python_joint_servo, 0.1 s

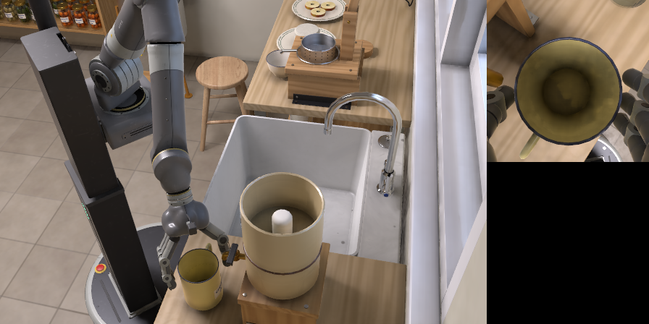R joints 63 32 -35 127 102 13 -2, 3 -551 453, -11 -47 -87, -97 23 0, 121, tips 0 -74 176, 30 70 178, 0 70 178, -30 70 178. Torso joints 868. Camera -226 -1270 1520, 33 64 -70, 86 -51 -6
arm.servo_j([1.100, 0.557, -0.604, 2.211, 1.777, 0.226, -0.028])
arm.gripper.move(0.121)
arm.move_thumb(0.000, -0.074, 0.176)
arm.move_index(0.030, 0.070, 0.178)
arm.move_middle(0.000, 0.070, 0.178)
arm.move_ring(-0.030, 0.070, 0.178)
torso.move(0.868)

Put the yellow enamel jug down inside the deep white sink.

arm.servo_j([1.073, 0.633, -0.643, 2.184, 1.868, 0.289, -0.115])
arm.gripper.move(0.119)
arm.move_thumb(0.000, -0.074, 0.175)
arm.move_index(0.030, 0.068, 0.178)
arm.move_middle(0.000, 0.068, 0.178)
arm.move_ring(-0.030, 0.068, 0.178)
